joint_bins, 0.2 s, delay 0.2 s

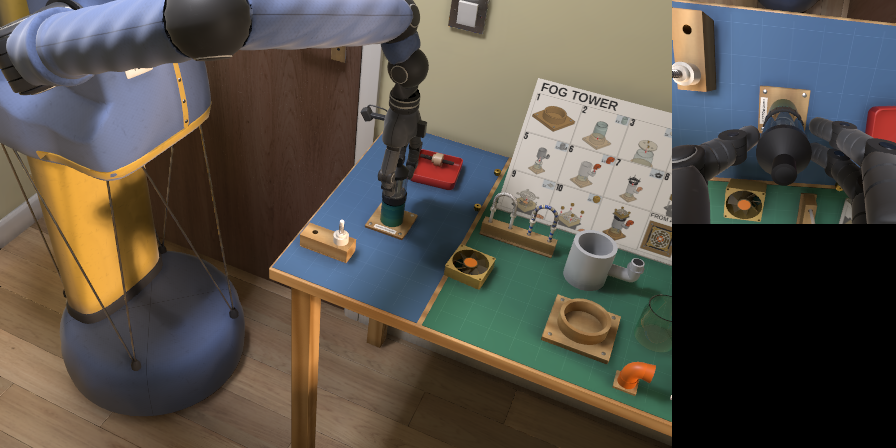R joints 117 10 -111 100 -69 23 83, 715 100 122, 0 1 -100, -12 99 1, 52, tips 0 -38 177, 15 36 178, -15 36 178. Torso joints 552. Base. Camera 1231 -1044 1059, -38 66 -65, 85 53 4

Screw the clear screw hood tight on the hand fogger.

133 126 120 129 137 132 54 87 128 128 128 128 128 128 128 128 128 128 128 128 128
